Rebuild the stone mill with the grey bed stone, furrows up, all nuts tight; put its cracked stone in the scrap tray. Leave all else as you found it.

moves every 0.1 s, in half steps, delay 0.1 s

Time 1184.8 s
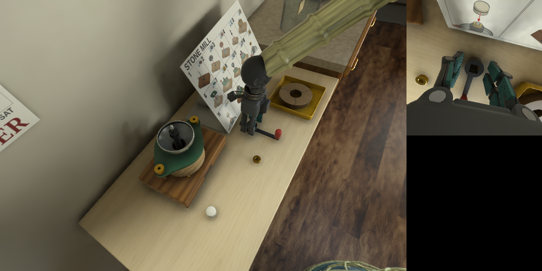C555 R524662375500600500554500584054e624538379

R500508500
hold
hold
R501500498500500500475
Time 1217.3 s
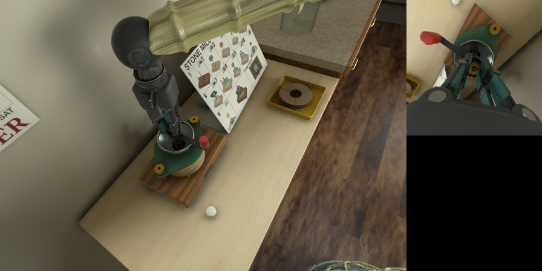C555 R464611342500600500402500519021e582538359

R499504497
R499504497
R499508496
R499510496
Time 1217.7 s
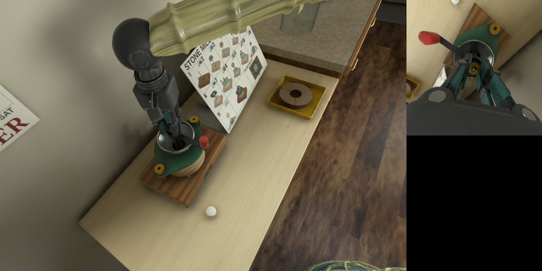C555 R464611342500600500402500519021e582539359

R499514496
R499500497
hold
hold
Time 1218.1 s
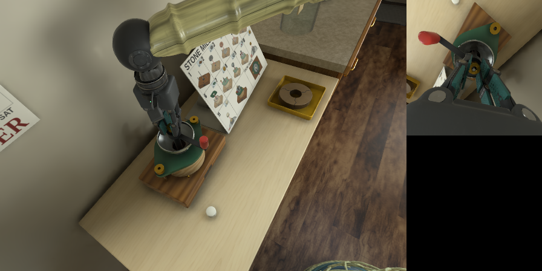C555 R464611342500600500402500519021e582538359

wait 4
R501504498
hold
R499506497
R497506497
R496506494
R494506492
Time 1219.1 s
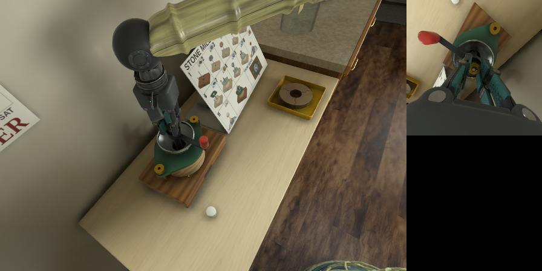C555 R464611342500600500402500519021e581538358

R497506489
R498500499500500500500
hold
hold
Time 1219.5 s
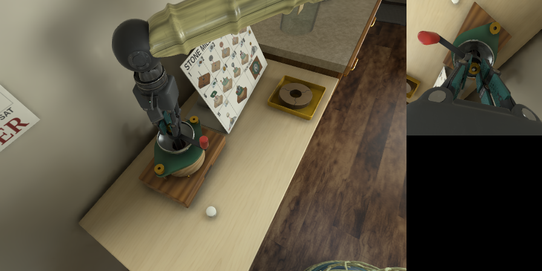C555 R464611342500600501402500520021e581538358

hold
hold
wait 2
R501500496
R503500497
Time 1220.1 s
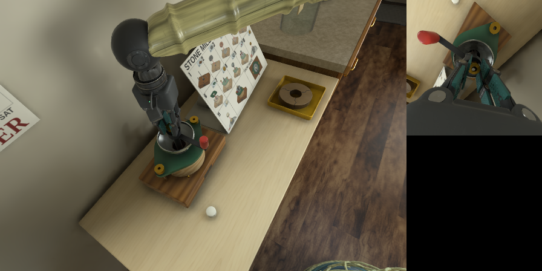C555 R464611342500600501402500520021e581538358

R503502497
hold
R501504498
R501506498
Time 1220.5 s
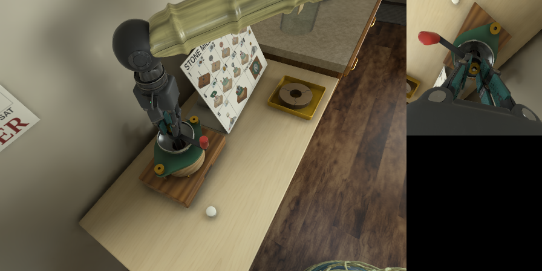C555 R464611342500600501402500519021e582538358

R500500500500500500500
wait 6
R502498501
hold
R502500501
R502502501
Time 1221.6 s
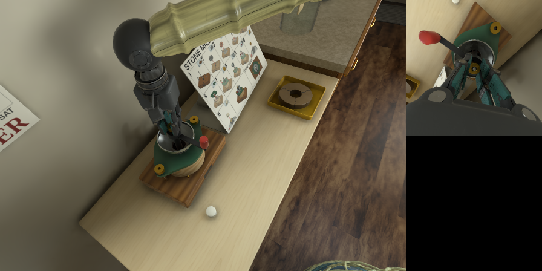C555 R464611342500600501402500520021e582538359

R500504500
R501506498
hold
R500500500
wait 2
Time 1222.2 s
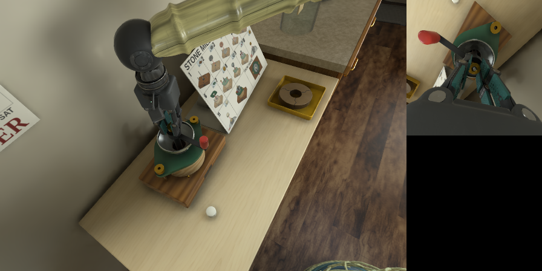C555 R464611342500600501402500520021e582538359

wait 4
R501502498
R501504498
hold
R503502499
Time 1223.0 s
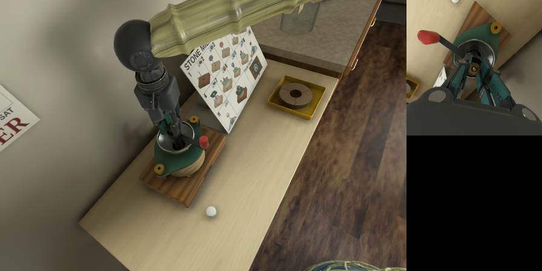C555 R464612342500600501402500520021e582538359

R503504499
hold
R501504498
R501504498
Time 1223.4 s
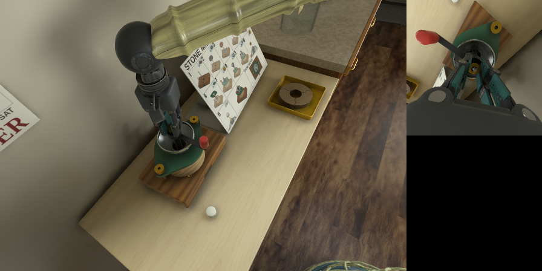C555 R464613342500600501402499520021e582538359

hold
R503502499
R503504499
hold
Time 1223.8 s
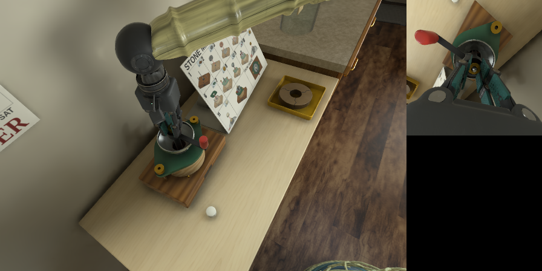C555 R464613342499600501402499520021e582538359

R503504499
hold
R501506498
R500508500
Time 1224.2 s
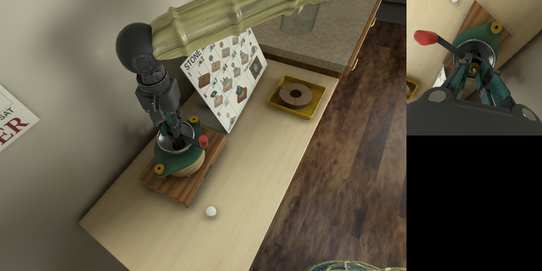C555 R464613342499600501402499520021e582538359

hold
hold
hold
R500506500
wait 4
R501506498
hold
R498506499
hold
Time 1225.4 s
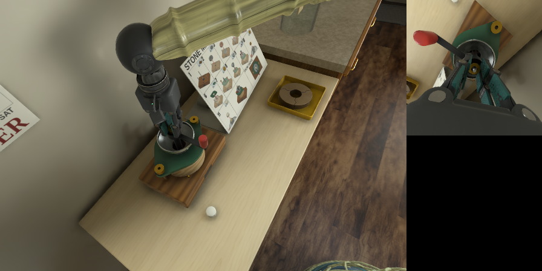C555 R464613342500600501402499520021e582538359

hold
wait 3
R498504499
R497506501
R501506503
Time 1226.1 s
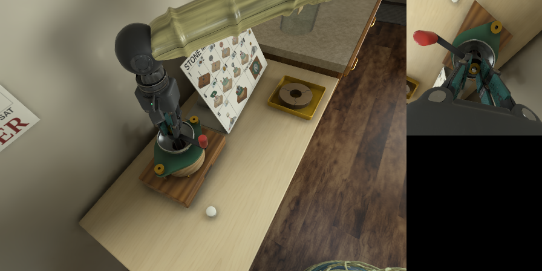C555 R464613342500600501402500520021e582538359

hold
R503506499
R503506499
R504506499
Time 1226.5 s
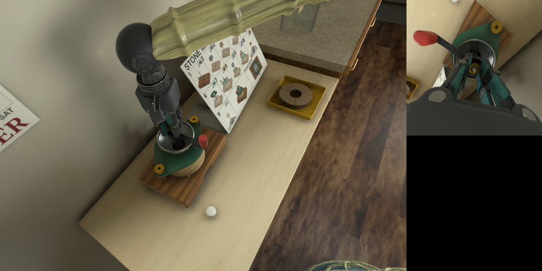C555 R464613342499600501402499520021e582538359

R505506497
R504506495
R504506495499500497500
R503506497
R501504498
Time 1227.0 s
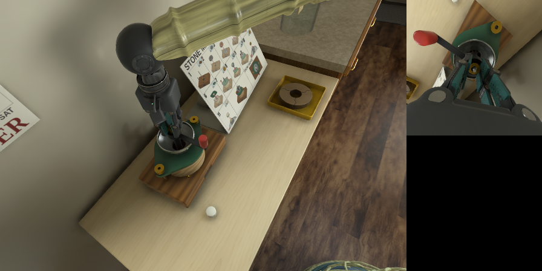C555 R464613342499600501402499520021e582538359

R498506499
hold
R496506501
hold
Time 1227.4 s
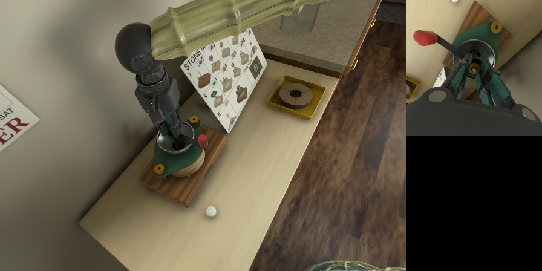C555 R464613342500600501402500520021e581538358

hold
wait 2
R494506500
hold
R491506501
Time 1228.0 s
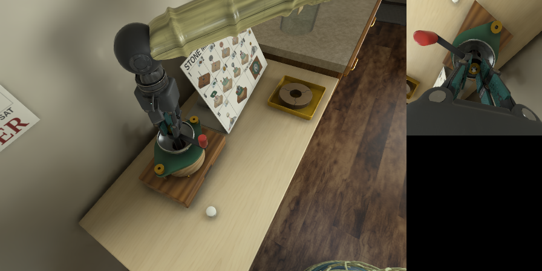C555 R464613342501600501402501520021e581538358

R498502499500500500500
hold
hold
hold
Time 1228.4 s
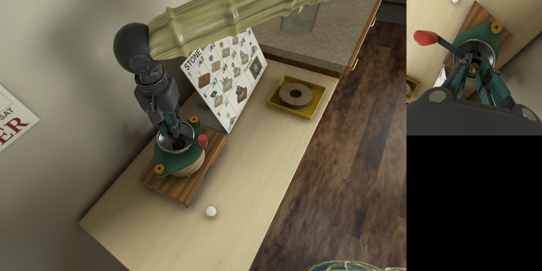C555 R464613342501600501402501520021e581538358

hold
R498500499
hold
hold
hold
R500500500500500500517
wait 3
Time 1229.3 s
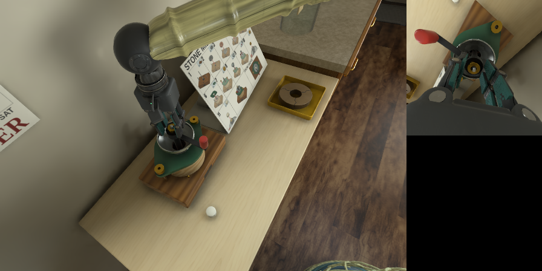C555 R464613342501600501402501520038e581538358

R499498497
R498484499
R499470497
R502462492
R506462483500496500500
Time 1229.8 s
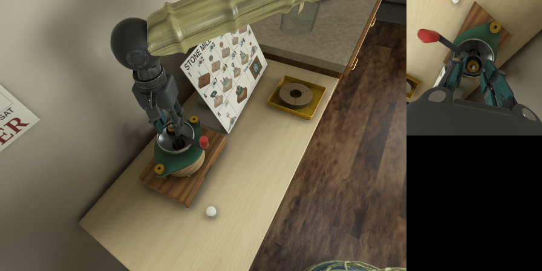C555 R464609342501600501402501520038e582536357

R514476456500488500500
R523496430500478500504e511488499
R529516411500470500500e508496502
R530534407498464499500e502500501
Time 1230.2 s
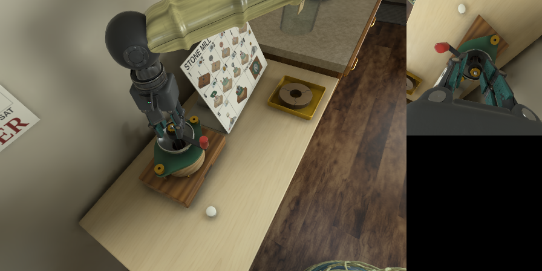C555 R467606331500600501400500508042e584533356

R530558413498458499500e494512504
R527574425498454499500e490526511
R525590443498452499500e486536517
R526598458498454499500e487544521
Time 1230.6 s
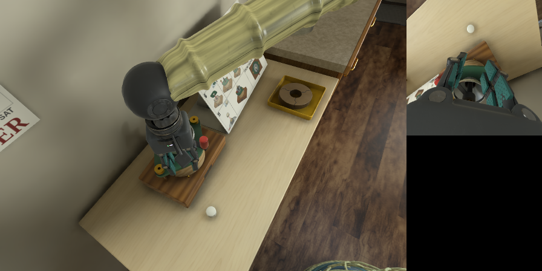C555 R474619313500600501403500475042e582537358

R529600463498458499500e488546524
R533600464498462499500e488544519
R534598465500466500500e487540515
R532592466499474502500e484538510
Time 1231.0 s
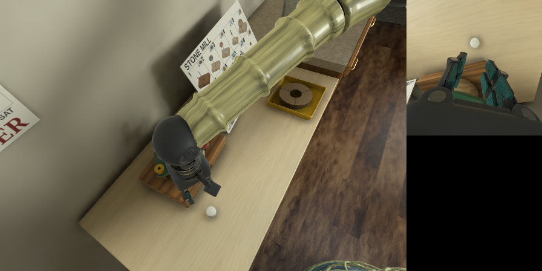C555 R480641305500600500416501446042e578547362

R523574474497484501500e487532508
R513554485e488524505
R504528493e493514502
R501508498
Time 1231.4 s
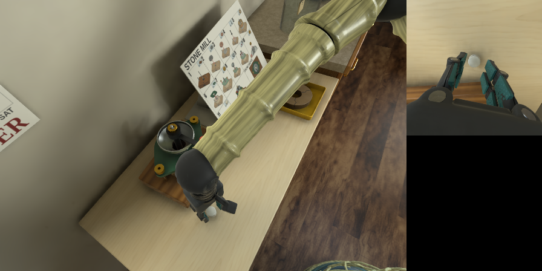C555 R485656300500600500421500438042e576552363

hold
hold
R503516499
R503530499
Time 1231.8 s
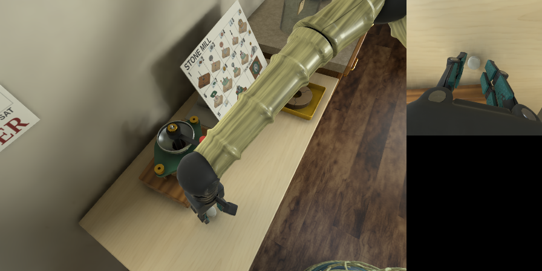C555 R485658300500600500421499438042e576553363

R503532499
R500524500
R500514500
hold
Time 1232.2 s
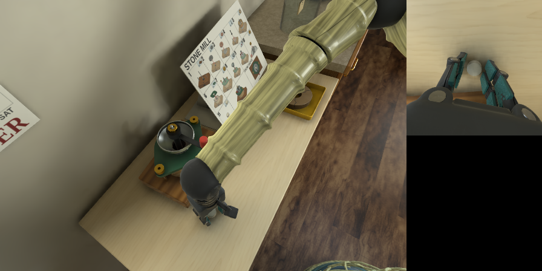C555 R485663300500600499421500438042e574555363

hold
R501500498501500498480
hold
hold
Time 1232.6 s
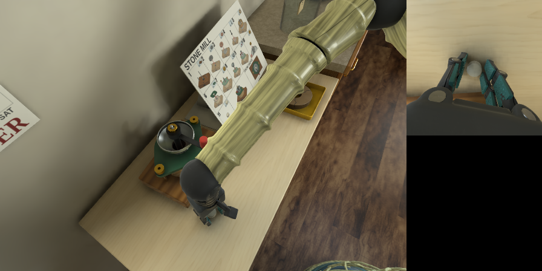C555 R485663300501600500421500438027e574555362

hold
R500498500
R500482500500500500494e507496504
R497462501e511488504
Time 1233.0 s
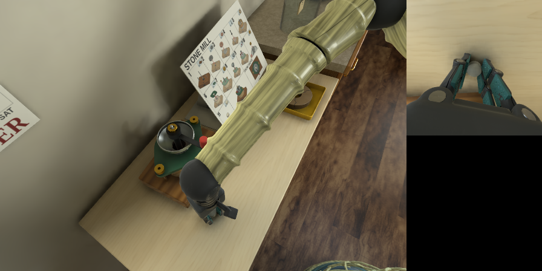C555 R485662300501600500421500438027e574554363

R496440505502498501500e518476502
R492422510500494500500
R484410522500488500500
R476406534500482500500e522474503
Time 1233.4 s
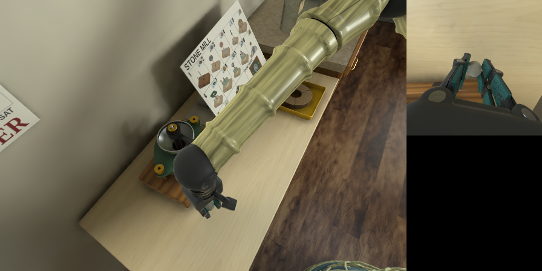C555 R483646303500600500424500435027e579548363

R473406538500478500500e520482504
R473406538500474500500e516482501
R476404536501474498500e513482498
R475406538501476498500e511484497
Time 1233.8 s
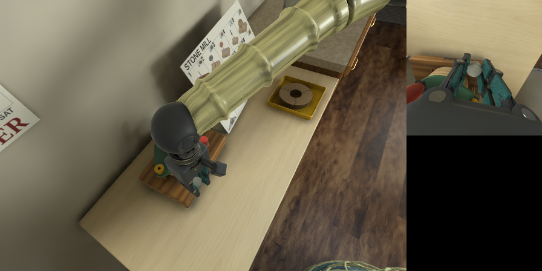C555 R478625311500600500438500422027e583544363

R473414550500476500500e509488499
R470422562502476501500e506492500
R468436574502478501500
R465454581500480500500
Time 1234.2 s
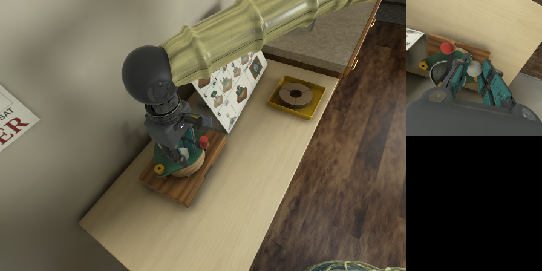C555 R471608324500600500453500412027e584542363

R464478585500482500500
R467498582502484501500e487524506
R477514558e489526507
R488524532502498501500
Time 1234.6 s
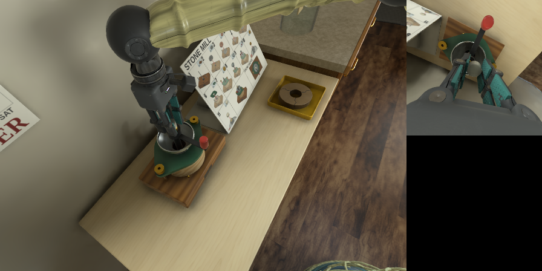C555 R464606341500600499463499407027e582547364

R494516511
hold
hold
hold
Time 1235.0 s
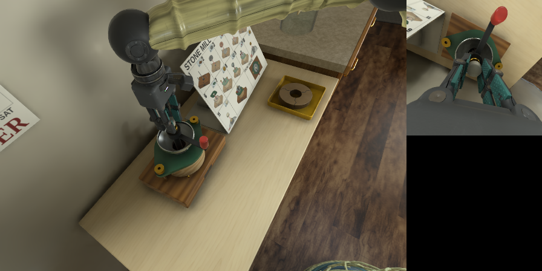C555 R464608342500600500463500407027e582548365

hold
hold
hold
R501502498
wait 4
R501502498
hold
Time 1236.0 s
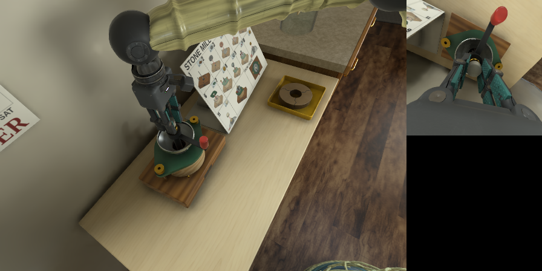C555 R464608342500600500463500407027e582548365

R500504500500506500500
R500506500500542500500
R501508498500582500500e501484492
R499506497501602503500e503478490
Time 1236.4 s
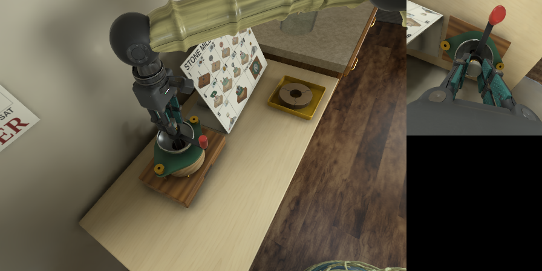C555 R464609342501600500443500418027e582546364

R499506497501604503500
R499506497501604503500e501472484
R499506497500604500500
R499506497500606500500
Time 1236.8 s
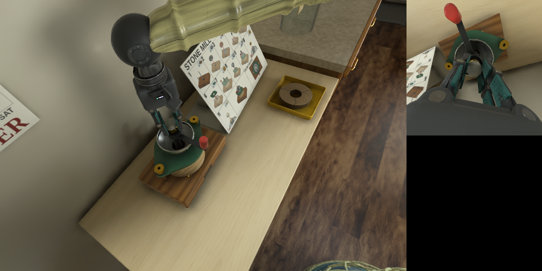C555 R464609342500600500402500482027e582540360

R499506497502608501500e499470477
R499506497502610501500
R499506497502610501500e498468474
R501506498502610501500
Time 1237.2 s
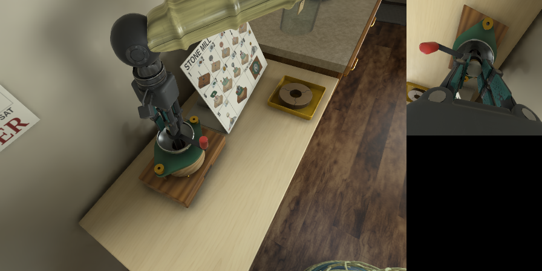C555 R464609342500600500420500560027e581533354

R501506498502608501500
R501506498502608501500e495466465
R501504498502606501500
R501504496502604501500
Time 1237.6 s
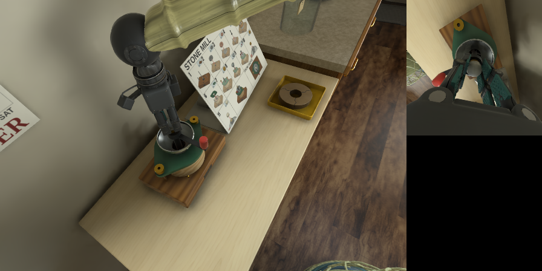C555 R464609342500600499489501599027e581525347

R501504496502602501500e493466458
R501504496503602499500
R501504496501602498500e488470454
R499504496503602499500
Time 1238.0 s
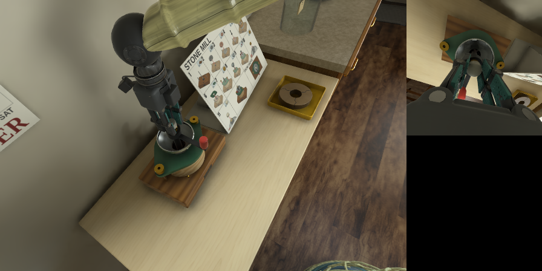C555 R464609342500600500562501579027e579518338

R499502496503602499500e486472447
R499502496500602500500
R501502496500602500500
R501502496503602499500e482476439
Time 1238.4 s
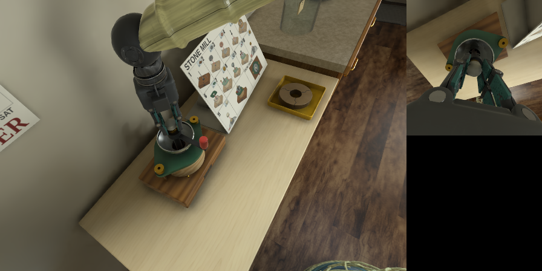C555 R464610342500600499599500513027e576512326

R499502496503602499500
R499500496500602500500
R499500496502602501500e479484436
R499500496502602501500
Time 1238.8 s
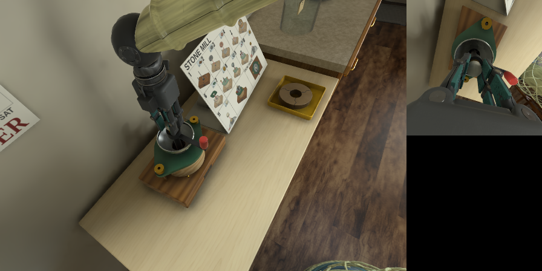C555 R464610342500600499580500440027e572508313

R499496496500608500500
R499494496502602501500e475494433
R499494496502560501500
R499492497500520500500
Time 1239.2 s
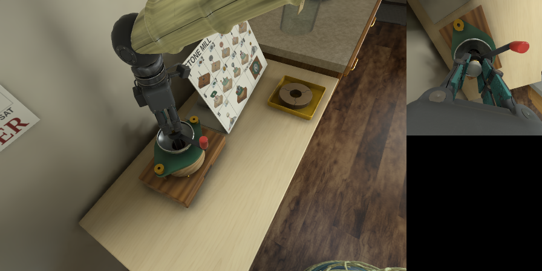C555 R464610342500600500518500402027e568507302

hold
hold
R501498498500500500500
hold
hold
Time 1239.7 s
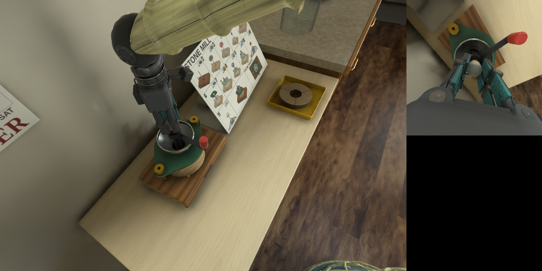C555 R464610342500600499514499401027e568507301

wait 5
R500500500500500500510
hold
hold
hold
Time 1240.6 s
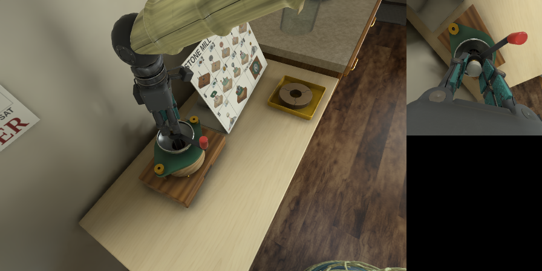C555 R464610342500600499514499401037e568507301

R501498498500498500500
R501496498500464500500
R499496497500418500500
R500498500500392500500e525506567
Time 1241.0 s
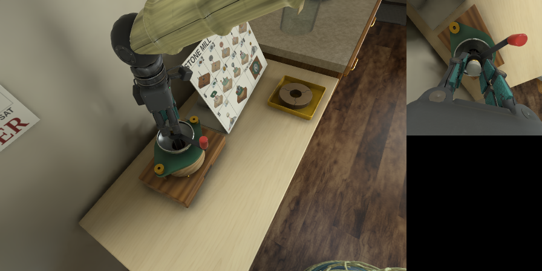C555 R464609341500600500533500406037e570507306

R500500500500386500500
R500500500500386500500
R500500500498384499500e521522572
R500500500499384497500
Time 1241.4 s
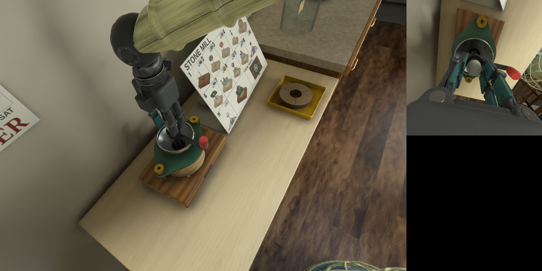C555 R464609341500600500593500464037e575510321

R499502502498386499500e518528569
R499500497498386499500
R501500498500386500500e516532562
R500502500500386500500
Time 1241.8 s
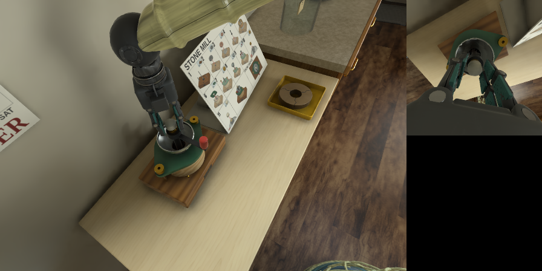C555 R464609342500600500587500549037e579516335

R500502500498386499500
R500500500498388499500e511536552
R500500500500390500500
R500502500500390500500e507536542
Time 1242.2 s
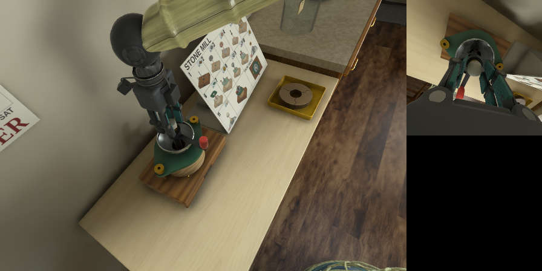C555 R464609342500600500520500598037e581524346

R501502498501390498500
R501502498499392497500e503540537
R499500497498392499500
R499500502498390499500e504538533
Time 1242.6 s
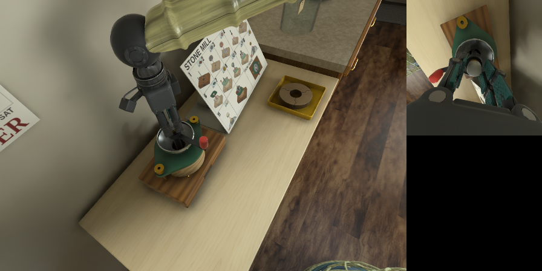C555 R464610342500600500441500581037e582532353

R500500500500390500500
R500502500500392500500e501534528
R501500498500394500500
R500500500500396500500e499532523
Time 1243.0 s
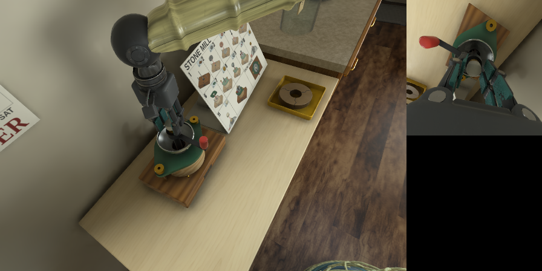C555 R464610342500600500401500511037e582539359

R500500500500396500500
R500502500499400497485e498532518
R499502497501436498500
R499500497500476500500
